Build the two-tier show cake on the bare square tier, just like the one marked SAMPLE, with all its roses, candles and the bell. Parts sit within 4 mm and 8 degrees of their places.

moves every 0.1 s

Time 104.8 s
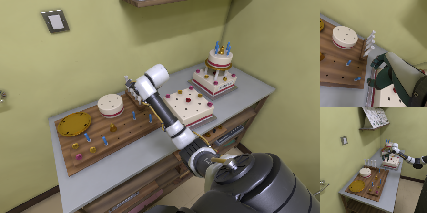C544 R487626394500600501470499596038t515520624i524573625m506574625r490541566l479539559e529619310 E459544

R453514477499481501500
R453519477500481501500
R456524478500482500500
R465530482500486500500
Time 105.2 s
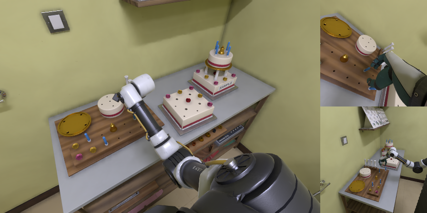C544 R466635384500600500443500582038t515520624i524573625m506574625r490541566l479539559e516622303 E459544

R476530487500490501500
R489519493
hold
R500498499
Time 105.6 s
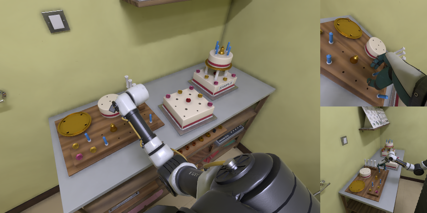C544 R460643381500600500436500577038t515520624i524573625m506574625r490541566l479539559e513624299 E459544

hold
hold
B499505503
B497516510
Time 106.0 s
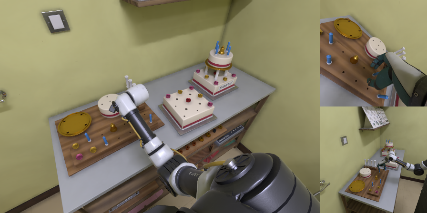C545 R460644381499600500436500577038t515520624i524573625m506574625r490541566l479539559e513624298 E459544

B494529519
R496496494501500499500 B491539525
B489545529
B489546530
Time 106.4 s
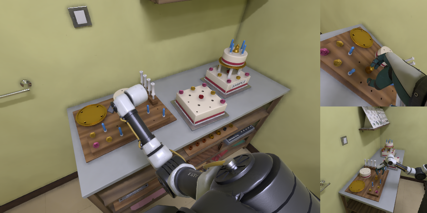C545 R459643380500600500436500577038t515520624i524573625m506574625r490541566l479539559e512624297 E459544

B491542527
B493534522
B495521514
hold
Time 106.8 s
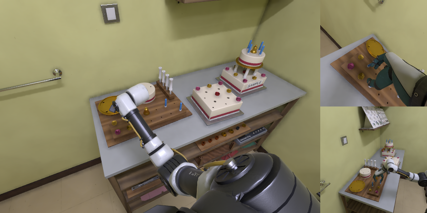C544 R461643382500600500436500577038t515520624i524573625m506574625r490541566l479539559e515624301 E459544

hold
hold
hold
hold
